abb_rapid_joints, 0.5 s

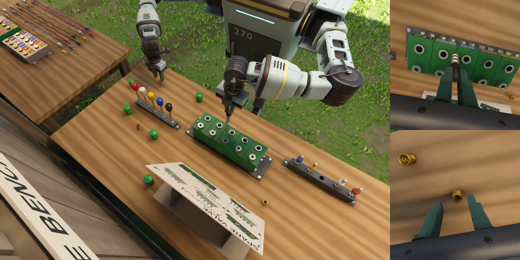R joints 96 75 -101 116 78 -72 44, 380 -387 53, -1 0 -100, 1 100 0, 40. L joints 111 28 -89 99 94 -92 70, 473 105 219, 0 0 -100, 2 100 0, 10. Torso joints 473. Base. Camera 953 307 904, -41 -33 -85, -58 81 -3
T_ROB_R: MoveAbsJ [96.3,74.6,-101.2,115.6,77.8,-71.8,44.0], vmax, fine, tool0;
T_ROB_R: g_MoveTo 40.4;
T_ROB_L: MoveAbsJ [111.3,28.4,-89.1,99.2,93.7,-92.3,69.7], vmax, fine, tool0;
T_ROB_L: g_MoveTo 10.1;
Set_torso [473.1];
Set_base [0.0,0.0,0.0];

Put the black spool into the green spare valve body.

T_ROB_R: MoveAbsJ [96.2,74.5,-101.3,115.6,77.8,-71.8,44.1], vmax, fine, tool0;
T_ROB_L: MoveAbsJ [110.3,13.6,-89.6,87.6,92.6,-91.1,72.9], vmax, fine, tool0;
T_ROB_L: g_MoveTo 0.5;
Set_base [-0.2,0.1,0.0];
